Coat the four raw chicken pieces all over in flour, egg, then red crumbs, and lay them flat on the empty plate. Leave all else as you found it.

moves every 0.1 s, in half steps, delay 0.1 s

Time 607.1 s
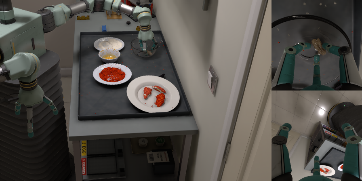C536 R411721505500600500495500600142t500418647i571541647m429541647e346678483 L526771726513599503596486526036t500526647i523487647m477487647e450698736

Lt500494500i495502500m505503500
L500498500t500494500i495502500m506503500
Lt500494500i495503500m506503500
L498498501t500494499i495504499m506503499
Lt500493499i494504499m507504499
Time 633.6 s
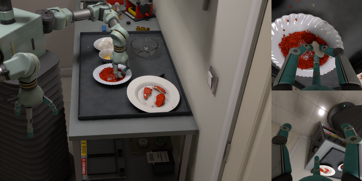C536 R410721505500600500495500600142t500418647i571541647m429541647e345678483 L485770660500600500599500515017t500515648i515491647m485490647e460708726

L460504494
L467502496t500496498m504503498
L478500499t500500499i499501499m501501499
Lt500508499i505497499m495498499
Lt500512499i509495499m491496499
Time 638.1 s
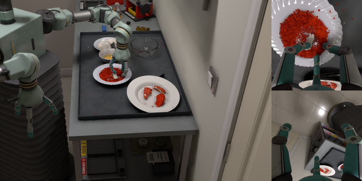C536 R410721505500600500495500600142t500418647i571541647m429541647e345678483 L487767659495600500542502591039t500528647i524486647m476486647e461711724

L491510499497500509500
L485508499497500516500
L481508500498500520500
L478508499498500520500
L477508499499500515500i501499501
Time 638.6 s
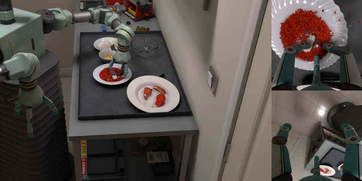C536 R410721505500600500495500600142t500418647i571541647m429541647e345678483 L485769659487599499540506592039t500528647i524487646m476486647e461713723

L476506498498500507500
L474506498499500492500
L472506499502500480500
L475506500504500473500
L480504498504500473500
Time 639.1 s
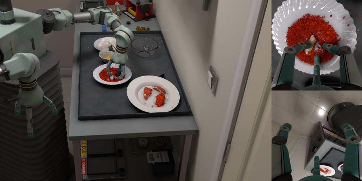C536 R410721505500600500495500600142t500418647i571541647m429541647e345678483 L481771659485599498539508592040t500528647i525486647m476486647e460714724

L489502499
L494500500501500489500i499500500
hold
hold
hold
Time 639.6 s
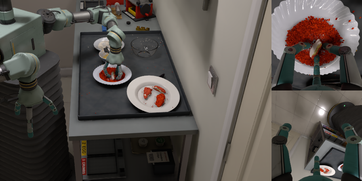C536 R410721505500600500495500600142t500418647i571541647m429541647e345678483 L479772658496600500540502592040t500528647i524485647m476486647e459714726

hold
hold
hold
hold
hold
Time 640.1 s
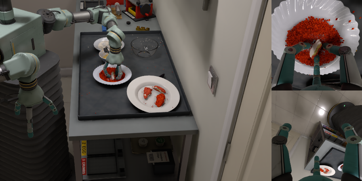C536 R410721505500600500495500600142t500418647i571541647m429541647e345678483 L479772659497600500540502592040t500528647i524485647m476486647e458714726

hold
hold
hold
hold
hold
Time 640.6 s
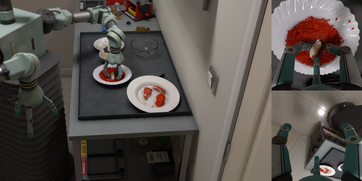C536 R410721505500600500495500600142t500418647i571541647m429541647e345678483 L479772659497600500540502592040t500528647i524485647m476486647e458714726

hold
hold
L496500501501500496500t500498500i498502500m502501500
L496500501502500493500t500495500i495504500m505503500
Lt500495500
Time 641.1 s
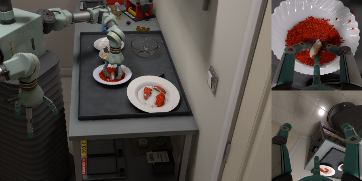C536 R410721505500600500495500600142t500418647i571541647m429541647e345678483 L479772658497600500540502592039t500527647i524486647m476486647e458714726

L499498503501500496500t500495500i494503499m505503500
Lt500495500i495503500m505503500
Lt500495500i495503500m505503500
L498498501t500495500i495503500m505503500
Lt500494500i494503500m505503500
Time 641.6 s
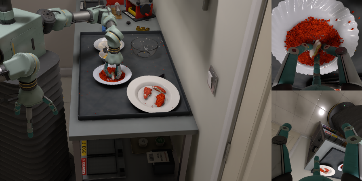C536 R410721505500600500495500600142t500418647i571541647m429541647e345678483 L478772659500600500540500592024t500520647i517490647m482490647e458714726

L498500501t500494499i494504499m506503499
Lt500493499i493504499m507504499
Lt500493499i497502499m507504499
Lt500498499i497502498m508504498
Lt500495498i492505497m507503497
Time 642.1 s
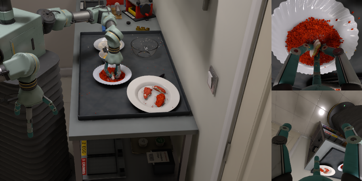C536 R410721505500600500495500600142t500418647i571541647m429541647e345678483 L478771659500600500540500592017t500515648i516491649m486492648e458713726

hold
hold
L498498501
L498486501
L499468503
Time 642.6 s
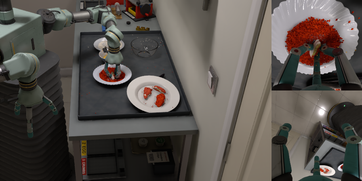C536 R410721505500600500495500600142t500418647i571541647m429541647e345678483 L478771659500600500540500592015t500514648i515491648m487493648e458713726

L497438509500502500500
L494414525500504500500
L487418557500508500500
L479436589500514500500
L474464618500518500500
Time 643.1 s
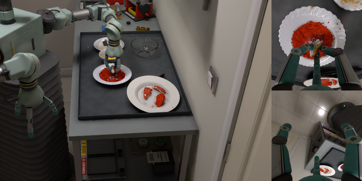C536 R410721505500600500495500600142t500418647i571541647m429541647e345678483 L478761662500600500542500591015t500514647i515491649m487493648e457708729

L471482634500520500500
L471492640500522500500
L471496639500522500500
L473498627500520500500
L476502611502518499500
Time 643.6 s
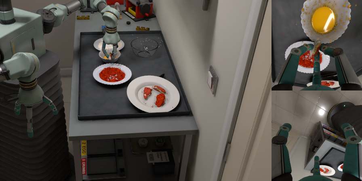C536 R410720505500600500495500600142t500418647i571541647m429541647e345678483 L473756687500600500554500584014t500514647i515491649m487493648e435697747

L482518578
L488534546
L494552521500502500500
L496560508
L499556503
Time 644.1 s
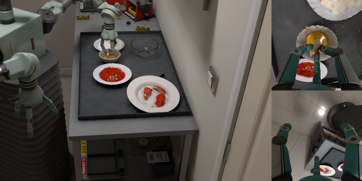C536 R410721505500600500495500600142t500418647i571541647m429541647e346678483 L470761703500600500560500580014t500514647i515491649m487493648e422690753

L497544499
L498532501
L496524499
L498516501
L500508500
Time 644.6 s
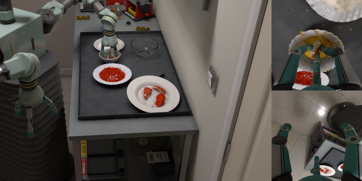C536 R410721505500600500495500600142t500418647i571541647m429541647e346678483 L470771703500600500560500580014t500514647i515491649m487493648e424691752

L504504499
L506504498
L502502499
L496502501
L490502501
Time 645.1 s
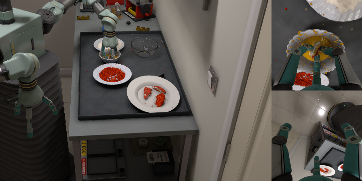C536 R410721505500600500495500600142t500418647i571541647m429541647e346678483 L471771703500600500560500580014t500514647i514492648m487493648e425692752

L486500503
hold
L490500501
hold
hold
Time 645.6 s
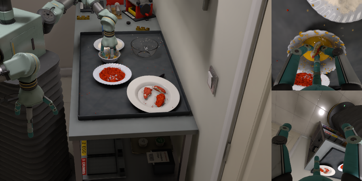C536 R410721505500600500495500600142t500418647i571541647m429541647e346678483 L470771703500600500560500580013t500514648i513492648m487494648e424691752

hold
hold
hold
hold
L496496501
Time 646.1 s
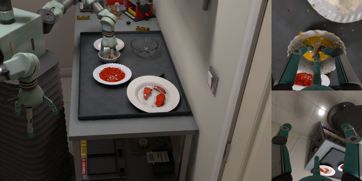C536 R410721505500600500495500600142t500418647i571541647m429541647e346678483 L470771703500600500560500580013t500514648i513492648m487494648e424691752

L496488501
L496472501e493504504
L497452499
L498430494500502500500
L501420485
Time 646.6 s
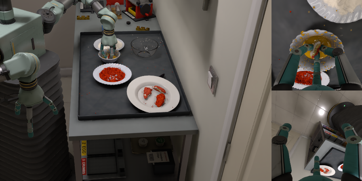C536 R411721505500600500495500600142t500418647i571541647m429541647e346677483 L469768703500600500560500580014t500514648i514492648m487493648e422691753

L511430458500506500500
L524452427500510500500
L537474397500516500500
L543488378500518500500
L547494368500518500500
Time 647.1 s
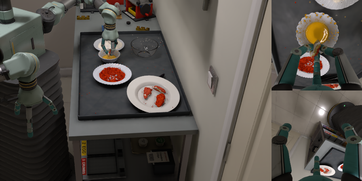C536 R410721505500600500495500600142t500418647i571541647m429541647e345677483 L473757694500600500564500577014t500514648i514492648m487493648e430694750

L546496366500518500500
L545498365500518500500
L544502367499518498500
L538518382499518498500
L531534405499514498500
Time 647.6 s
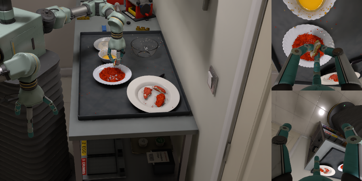C536 R411721505500600500495500600142t500418647i571541647m429541647e345677483 L482757667500600500573500568014t500514648i514492648m487493648e455706731

L520556441
L509566470500504500500
L503562489
L501544497
L506518498
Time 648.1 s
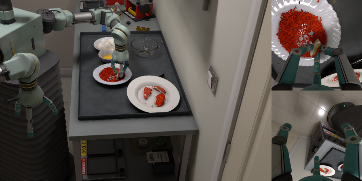C536 R410721505500600500495500600142t500418647i571541647m429541647e345677483 L487767654500600501578500563014t500514648i514492649m487493648e463713720

L508500497
L504494499
L494496502
L479504507
L468510513
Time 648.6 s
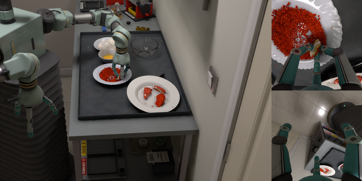C536 R410721505500600500495500600142t500418647i571541647m429541647e345677483 L488769654500600500578500563014t500514648i514492649m487493648e463714720

L468512513
L474510511
L483504506t500500498i498501497m501500498
Lt500509499i505497498m494495499
Lt500514499i510494498m489493499
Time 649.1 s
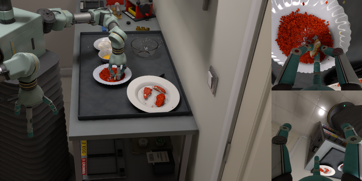C536 R410721505500600500495500600142t500418647i571541647m429541647e345677483 L483771656500600500578500563015t500515647i515492648m487493648e461715723

Lt500513500i510494499m489493500
Lt500507500m492495500
Li503498500
Lm499499500
hold
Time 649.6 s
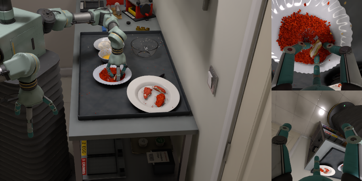C536 R410721505500600500495500600142t500418647i571541647m429541647e345677483 L483771656500600500578500563042t500529647i525485646m475486647e460715723

hold
hold
hold
L498476494
L496454489
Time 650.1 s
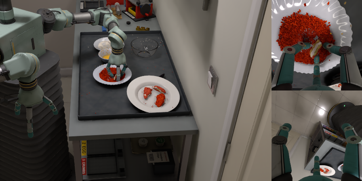C536 R410721505500600500495500600142t500418647i571541647m429541647e345677483 L483771656500600500578500563042t500529647i525485646m475485647e460715723

L496434476
L494428468
L496446474
L495468485
hold
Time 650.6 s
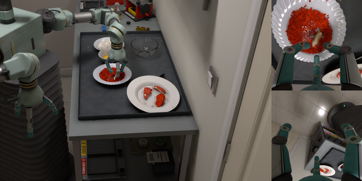C536 R410721505500600500495500600142t500418647i571541647m429541647e345677483 L482761652500600500578500563042t500529647i525485646m475485647e464712719

hold
hold
hold
hold
hold
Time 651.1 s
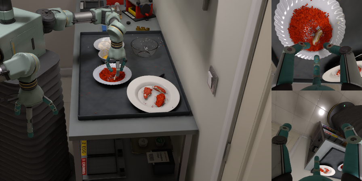C536 R410721505500600500495500600142t500418647i571541647m429541647e345677483 L482760651500600500578500563042t500529647i525485646m475485647e464711718

hold
hold
hold
hold
hold
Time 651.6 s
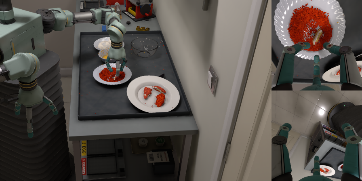C536 R410721505500600500495500600142t500418647i571541647m429541647e345677483 L482760651500600500578500563042t500529647i525485646m475485647e464711718

hold
hold
L501498502
L515504508500492500500
L530512515500482500500
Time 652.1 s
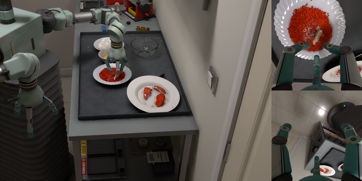C536 R410721505500600500495500600142t500418647i571541647m429541647e345677483 L482760651500600500578500563042t500529647i525485646m475485647e464711718

L541524520500474500500
L541532522499474498500
L529532518499480498500
L514526510500490500500
L499516504501496504500
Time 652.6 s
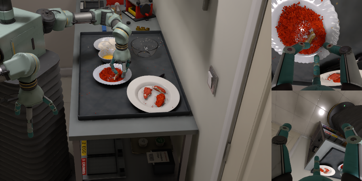C536 R410721505500600500495500600142t500418647i571541647m429541647e345677483 L489765654500600500568500573042t500529647i525485646m475485647e463713719

L491510503503500508500
L484506503502500512500
L479508505503500516500
L476510504503500516500
L474510504503500514500m499500500
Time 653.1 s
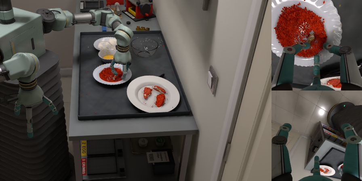C536 R410721505500600500495500600142t500418647i571541647m429541647e345677483 L488767655494600501567503574041t500529646i525485646m476486646e463714719

L472508505501500510500
L470502506t500503500i503498500m497498500
L471490508499500496500
L470478506497500486500i503498500m498499500
L475470506496500480500i501500500
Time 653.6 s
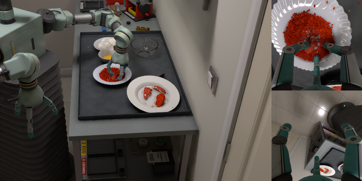C536 R410721505500600500495500600142t500418647i571541647m429541647e345677483 L482769656488599502566506574046t500531646i527484646m473484647e463715720

L480468504495500479500
L486476503497500484500
hold
hold
hold
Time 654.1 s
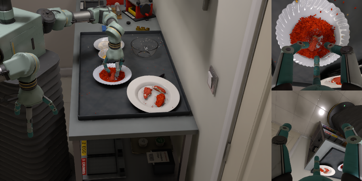C536 R410721505500600500495500600142t500418647i571541647m429541647e345677483 L479764657500600500567500574048t500532646i528484646m473484647e460713724

hold
hold
hold
hold
hold
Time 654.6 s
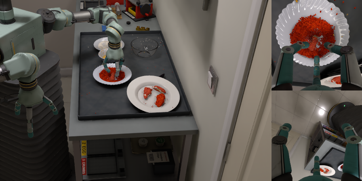C536 R410721505500600500495500600142t500418647i571541647m429541647e345677483 L479764657500600500567500574048t500532646i528484646m473484647e460713724

hold
hold
hold
hold
hold
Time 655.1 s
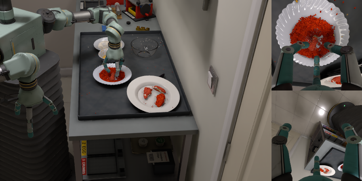C536 R410721505500600500495500600142t500418647i571541647m429541647e345677483 L479764657500600500567500574048t500532646i528484646m473484647e460713724

L494504502500488500500
L490512501500476500500
L488526502500474500500
L490536501500478500500
L492538501500486500500e498510501
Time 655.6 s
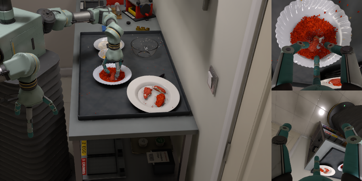C536 R410721505500600500495500600142t500418647i571541647m429541647e345677483 L478766657500600500560500580048t500532646i528484646m473484647e459714724

L496530501t500496500i497502500m504502500e499510498
L498518501t500495500i496502500
Li496502500m504502500
Lt500495500i496502500m504503500
L496498501t500495500i496502500m504503500
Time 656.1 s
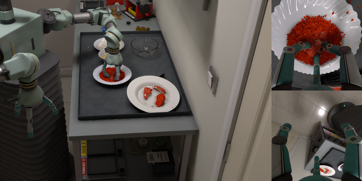C536 R410721505500600500495500600142t500418647i571541647m429541647e345677483 L478772657500600500555500584040t500527646i525486646m476486647e459716725

Li496502500m504502500
Lt500495500i496502500m505502500
Lt500496500i496502500m505502500
L498498501t500495500i496502500m505503500
Lt500495500i495503500m505503500
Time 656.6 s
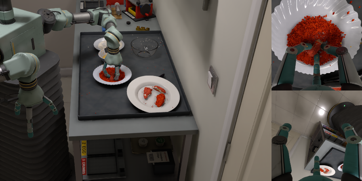C536 R410721505500600500495500600142t500418647i571541647m429541647e345677483 L478772657500600500555500584027t500521647i520488647m481489647e459716725

Lt500495500i495503500m505503500
Lt500494499i494503499m506503499
Lt500494499i493504499m507504499
Lt500494500i493504499m507504499
Lt500496500i497502499m507504499
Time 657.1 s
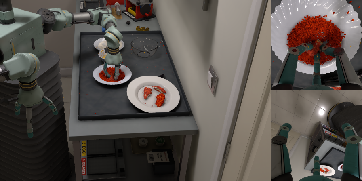C536 R410721505500600500495500600142t500418647i571541647m429541647e345677483 L478772657500600500555500584020t500516647i518490648m485491648e459716725

Lt500496498i493504497m507503497
Lt500493497i490506496m509505496
L496502501
Lm508504496
hold
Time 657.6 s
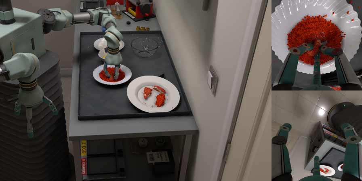C536 R410721505500600500495500600142t500418647i571541647m429541647e345677483 L478772657500600500555500584015t500513647i516491648m487494648e459716725

L496500501
hold
L496500501
hold
hold
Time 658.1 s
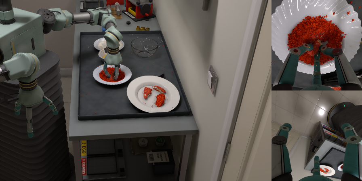C536 R410721505500600500495500600142t500418647i571541647m429541647e345677483 L477772657500600500555500584014t500513647i516491648m487494648e459716725

hold
hold
hold
hold
L498486501
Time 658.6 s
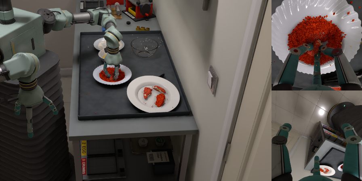C536 R410721505500600500495500600142t500418647i571541647m429541647e345677483 L477772657500600500555500584013t500513647i515491648m487494648e459716725

L497468503
L497438509
L493414523
L489418554500498500500
L482436586500496500500
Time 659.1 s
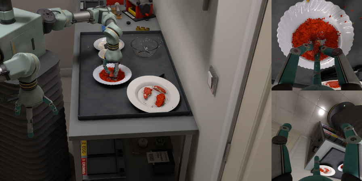C536 R410721505500600500495500600142t500418647i571541647m429541647e345677483 L477764658500600500555500584013t500512647i516491648m487494647e459712726

L477462615
L474480631500496500500
L473492640500494500500
L475496639500494500500
L475498633500494500500
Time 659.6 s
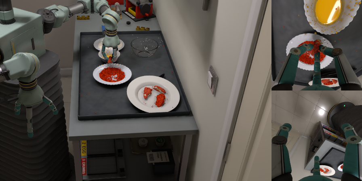C536 R410721505500600500495500600142t500418647i571541647m429541647e345677483 L473756680500600500552500585013t500512647i516491648m487494647e442700743

L477500621
L482510592500496500500
L488524559
L493544530
L496558512
